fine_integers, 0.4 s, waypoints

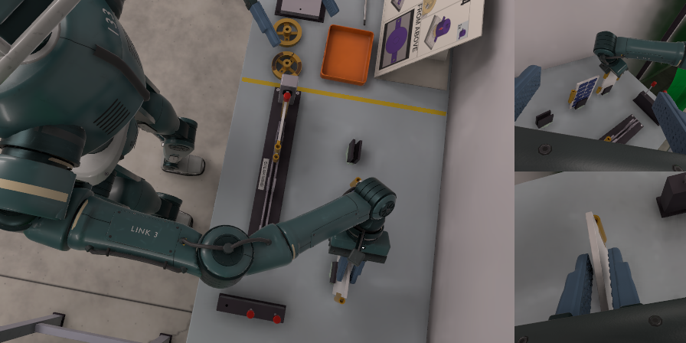R 600 -243 132, 0 -68 -73, -100 0 0, 17. L 416 148 409, 63 -72 -29, -72 -68 11, 110. Base. Camera 410 -262 1070, -4 21 -98, 98 18 0
59993,-24262,13163,17840,-17838,7027,1722,41556,14846,40945,20116,-7718,14210,11000,0,0,0

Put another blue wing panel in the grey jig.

60014,-24267,13211,17859,-17766,6986,22,41594,14857,40885,20118,-7717,14208,11000,-46,-35,2
